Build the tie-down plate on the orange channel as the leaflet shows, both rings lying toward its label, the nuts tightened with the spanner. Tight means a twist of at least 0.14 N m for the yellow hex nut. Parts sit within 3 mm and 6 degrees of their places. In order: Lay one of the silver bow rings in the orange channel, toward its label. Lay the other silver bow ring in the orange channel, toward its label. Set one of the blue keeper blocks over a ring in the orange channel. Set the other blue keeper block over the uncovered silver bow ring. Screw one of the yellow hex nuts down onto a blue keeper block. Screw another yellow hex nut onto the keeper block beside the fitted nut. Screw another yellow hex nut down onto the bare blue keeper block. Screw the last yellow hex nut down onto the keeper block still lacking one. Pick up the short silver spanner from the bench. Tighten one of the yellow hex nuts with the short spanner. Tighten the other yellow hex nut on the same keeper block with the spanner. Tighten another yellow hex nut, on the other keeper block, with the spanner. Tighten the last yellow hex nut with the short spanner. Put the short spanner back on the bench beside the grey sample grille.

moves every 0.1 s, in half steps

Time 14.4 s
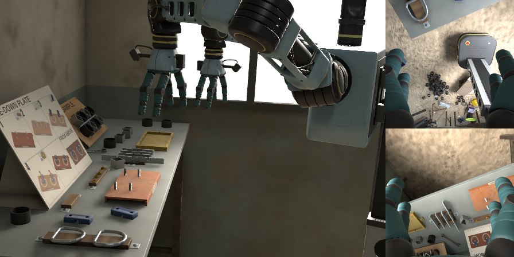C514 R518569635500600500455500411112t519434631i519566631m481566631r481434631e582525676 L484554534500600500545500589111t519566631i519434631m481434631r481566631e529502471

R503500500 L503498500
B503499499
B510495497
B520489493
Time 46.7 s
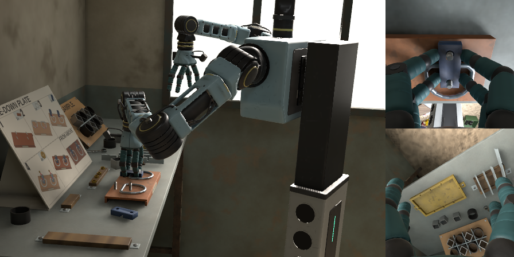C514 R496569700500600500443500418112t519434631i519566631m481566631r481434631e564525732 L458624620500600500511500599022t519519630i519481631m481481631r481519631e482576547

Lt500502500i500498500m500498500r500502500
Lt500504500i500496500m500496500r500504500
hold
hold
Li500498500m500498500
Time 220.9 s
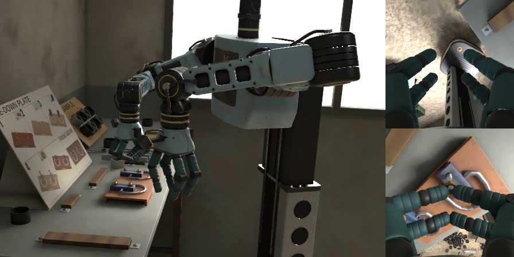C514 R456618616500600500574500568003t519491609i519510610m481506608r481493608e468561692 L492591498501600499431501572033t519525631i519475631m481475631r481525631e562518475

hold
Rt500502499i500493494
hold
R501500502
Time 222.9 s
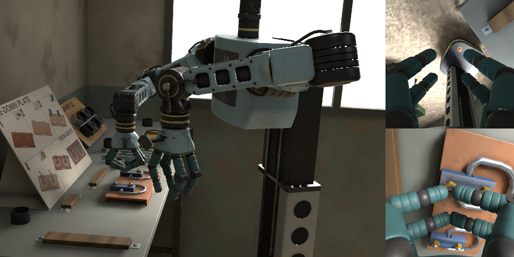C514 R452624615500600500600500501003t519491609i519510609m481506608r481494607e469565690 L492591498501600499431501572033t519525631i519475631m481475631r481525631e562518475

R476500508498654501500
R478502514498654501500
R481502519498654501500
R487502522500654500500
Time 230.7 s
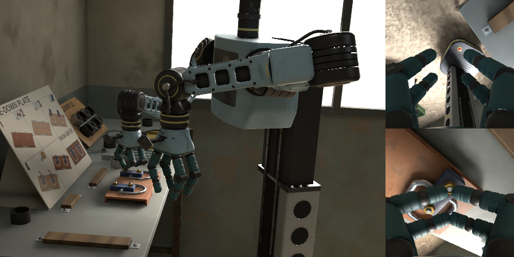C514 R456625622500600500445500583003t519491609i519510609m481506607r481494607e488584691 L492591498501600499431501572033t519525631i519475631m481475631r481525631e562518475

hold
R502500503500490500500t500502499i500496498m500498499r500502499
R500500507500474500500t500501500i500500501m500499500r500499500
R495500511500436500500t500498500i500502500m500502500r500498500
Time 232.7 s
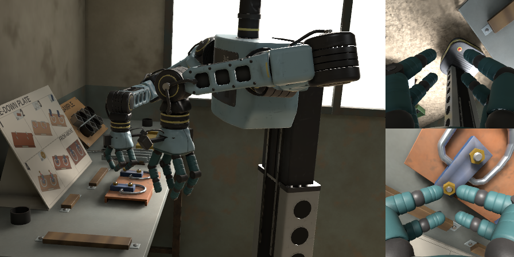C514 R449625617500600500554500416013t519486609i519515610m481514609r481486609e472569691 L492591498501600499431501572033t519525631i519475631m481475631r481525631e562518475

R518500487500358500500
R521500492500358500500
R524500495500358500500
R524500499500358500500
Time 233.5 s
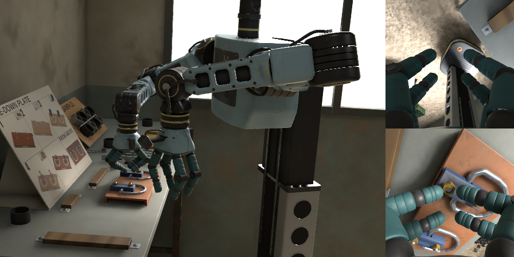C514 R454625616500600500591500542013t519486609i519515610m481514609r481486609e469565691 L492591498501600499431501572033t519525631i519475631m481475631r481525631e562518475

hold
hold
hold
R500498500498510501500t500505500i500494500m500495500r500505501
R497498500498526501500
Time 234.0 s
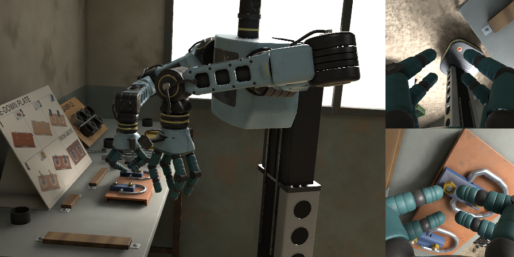C514 R454625616500600500591500542011t519486609i519514610m481513609r481487609e469565691 L492591498501600499431501572033t519525631i519475631m481475631r481525631e562518475

R490498500500566500500t500505499m500495500r500505500
R483500500500608500500t500500499i500494500m500495500r500505500e500508493
R480500503500638500500i500499500m500495500r500505500
R478500507500650500500t500501499i500499499m500500499r500501499
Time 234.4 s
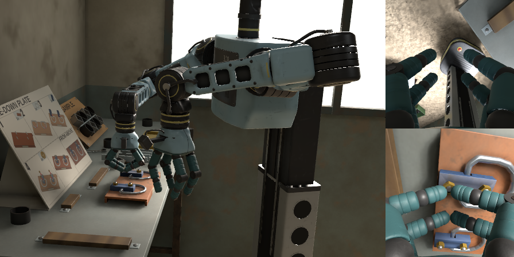C514 R453625615500600500600500504003t519489609i519509610m481508609r481492609e469566690 L492591498501600499431501572033t519525631i519475631m481475631r481525631e562518475

R478502511500654500500t500503499i500497497m500499498r500502498
R479502515500656500500t500505498i500494495m500496496r500504496
R484502519500656500500i500492495m500495496r500505496
R489502523500656500500i500492494
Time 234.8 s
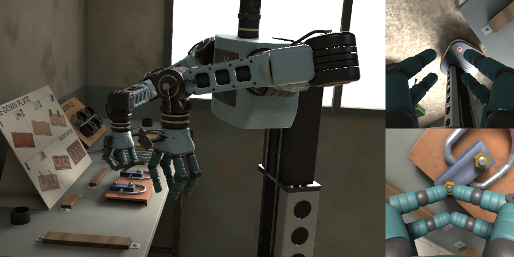C514 R449625617500600500557500418004t519490609i519510610m481507608r481494608e471569691 L492591498501600499431501572033t519525631i519475631m481475631r481525631e562518475

R495502524500656500500
R499502526500656500500
R506502525500654500500
R511502525500654500500
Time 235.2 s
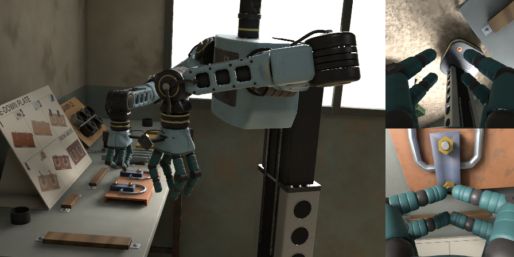C514 R448625621500600500472500404004t519490609i519510610m481506607r481494608e475571693 L492591498501600499431501572033t519525631i519475631m481475631r481525631e562518475

R515502521500656500500
R519502519500656500500
R522502513500656500500
R524502509500656500500e527522503
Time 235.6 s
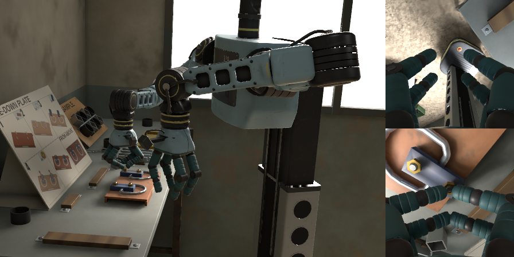C514 R451625624500600499407500462004t519490609i519510610m481506607r481494608e480575695 L492591498501600499431501572033t519525631i519475631m481475631r481525631e562518475

R525502504502656499500
R526502498502656499500
R524502492502656499500
R522502489500648500500
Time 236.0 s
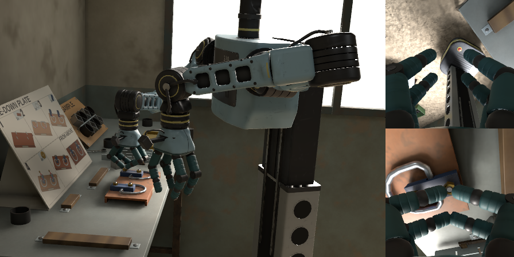C514 R454625624500600499408500539004t519490609i519510610m481506607r481494608e485580694 L492591498501600499431501572033t519525631i519475631m481475631r481525631e562518475

R516502491500606500500
hold
hold
hold
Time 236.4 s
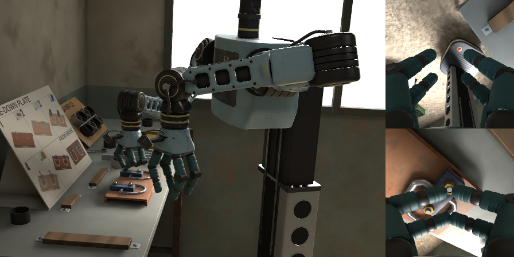C514 R456625622500600499444500583004t519490609i519510610m481506607r481494608e488584691 L492591498501600499431501572033t519525631i519475631m481475631r481525631e562518475

hold
R504502502500500500500
hold
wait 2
R502500503500488500500t500502499i500496498m500498499r500502499
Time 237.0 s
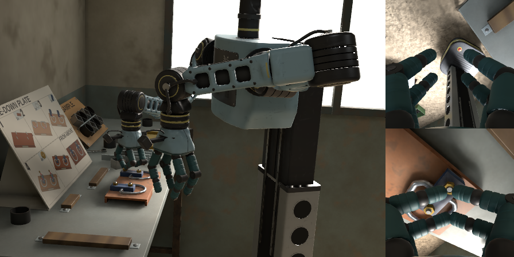C514 R456625622500600499445500583004t519490609i519510610m481506607r481494608e488584691 L492591498501600499431501572033t519525631i519475631m481475631r481525631e562518475

R500500507500472500500t500500499i500501500m500499500r500499500
R495500511500432500500t500498500i500502500m500502500r500498500
R489500513500390500500t500495500i500505500m500504500r500496500
R482498513500362500500m500506500r500494500
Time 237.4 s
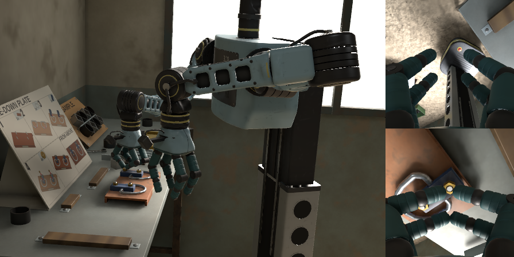C514 R456625623500600500428500569006t519489609i519511610m481507608r481493608e486581693 L492591498501600499431501572033t519525631i519475631m481475631r481525631e562518475

R477498509500350500500t500498500
R476498505500346500500i500501499m500504500r500496500
R477498499500344500500m500503501r500497501
R478498494500344500500
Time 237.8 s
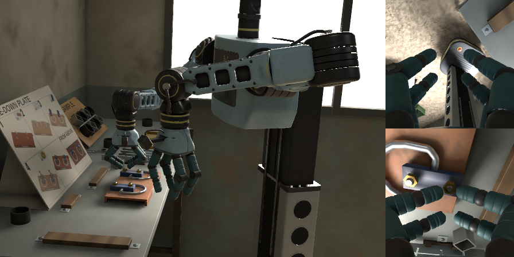C514 R452625624500600500400500491013t519486609i519515610m481513608r481487608e481575695 L492591498501600499431501572033t519525631i519475631m481475631r481525631e562518475

R480498490500344500500
R484498485500344500500
R487498482498344501500
R493500478498344501500
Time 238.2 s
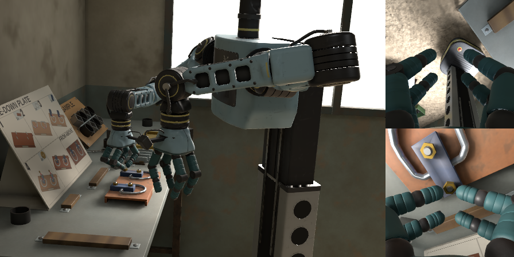C514 R448625622500600500455500411013t519486609i519515609m481514609r481486609e476572693 L492591498501600499431501572033t519525631i519475631m481475631r481525631e562518475

R498500477500344500500
R503500478500344500500
R509498478500346500500
R516498481500346500500
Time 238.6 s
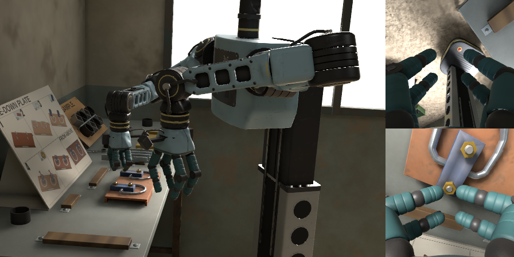C514 R448625618500600500542500409013t519486609i519515609m481514609r481486609e472570691 L492591498501600499431501572033t519525631i519475631m481475631r481525631e562518475

R518498484500344500500
R521498487498344501500
R524500492498344501500e484476499
R526500498500344500500
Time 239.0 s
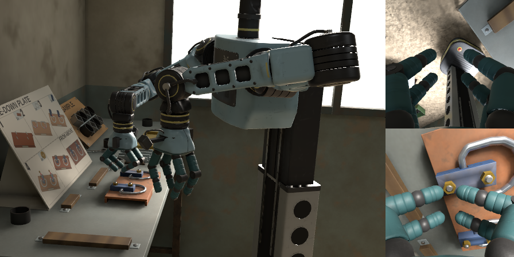C514 R451625615500600500594500466013t519486609i519515609m481514609r481486609e469567690 L492591498501600499431501572033t519525631i519475631m481475631r481525631e562518475

R525500504500352500500
R518500504500394500500
hold
R504500502500480500500
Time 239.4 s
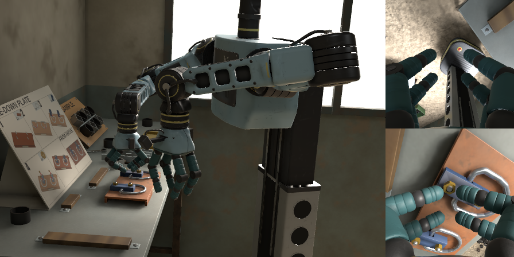C514 R454625616500600500591500542013t519486609i519515609m481514609r481486609e468564691 L492591498501600499431501572033t519525631i519475631m481475631r481525631e562518475

hold
hold
hold
R501500502500510500500t500505500i500495500m500495500r500505500
R498500501500526500500
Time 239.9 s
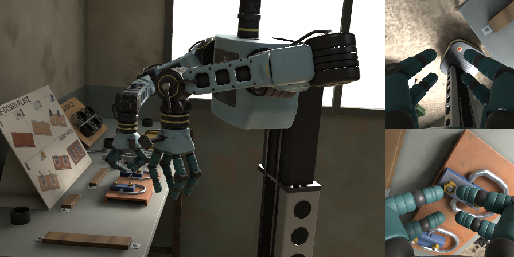C514 R454625616500600500590500543011t519487609i519514609m481514609r481486609e468564691 L492591498501600499431501572033t519525631i519475631m481475631r481525631e562518475

R492500499500562500500i500495500r500505500
R486500498500598500500t500505500i500495500m500495500r500505500
R483500500500626500500t500500501i500495500m500495500r500505500
R481500504500638500500i500500499m500495500r500505500
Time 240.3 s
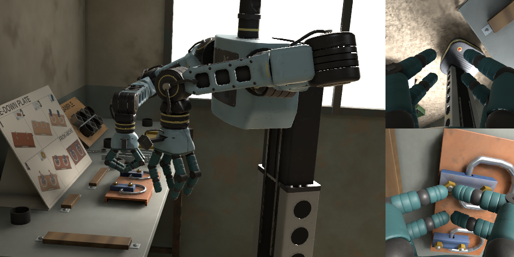C514 R452625615500600500600500497004t519490610i519510610m481508609r481493609e469566690 L492591498501600499431501572033t519525631i519475631m481475631r481525631e562518475

R482502509500642500500t500502498i500498498m500500499r500501499
R482502513500642500500t500504497i500496496m500498497r500502497
R486502518500642500500t500506496i500493495m500496495r500505495
R490500520500640500500m500495496
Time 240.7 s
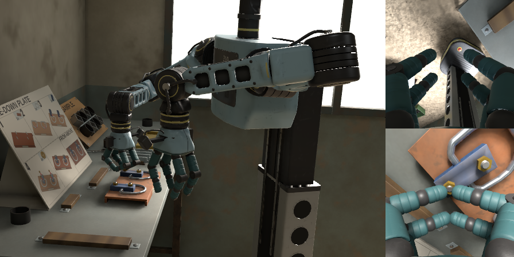C514 R449625617501600500567500425004t519490610i519510609m481507608r481494608e471569690 L492591498501600499431501572033t519525631i519475631m481475631r481525631e562518475

R494500522500640500500
R497500522500642500500
R501500524501642502500
R505500524501642502500e521508515
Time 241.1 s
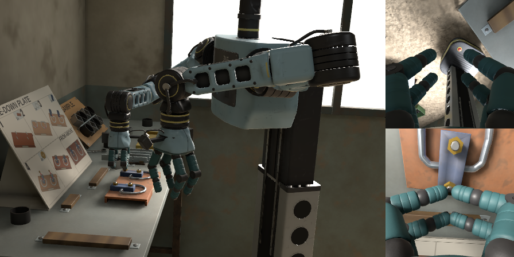C514 R448625620501600500502500400003t519491609i519510609m481506607r481494608e474571692 L492591498501600499431501572033t519525631i519475631m481475631r481525631e562518475

R509500523501642502500
R513500521500642500500
R517500517500642500500
R521500515500640500500
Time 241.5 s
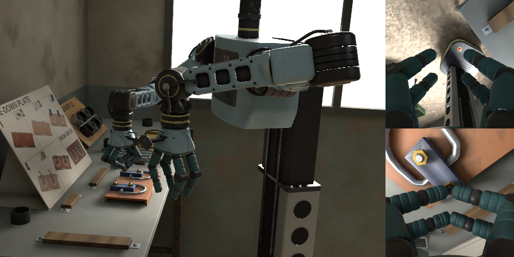C514 R450625623500600500421500438003t519491609i519510609m481506607r481494608e478573695 L492591498501600499431501572033t519525631i519475631m481475631r481525631e562518475

R523500511500640500500
R524500505500640500500
R524500502500642500500
R523500498500642500500
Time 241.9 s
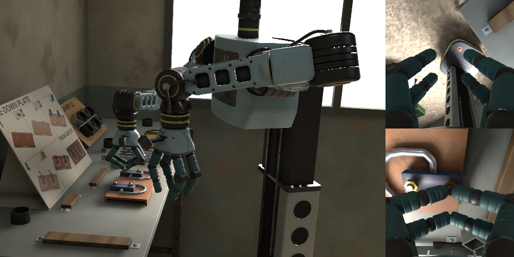C514 R453625624500600500401500514003t519491609i519510610m481506607r481494608e483577695 L492591498501600499431501572033t519525631i519475631m481475631r481525631e562518475

R522500493500642500500
R520500490500634500500e523536478
R514500492499596498500
R508500497499552498500
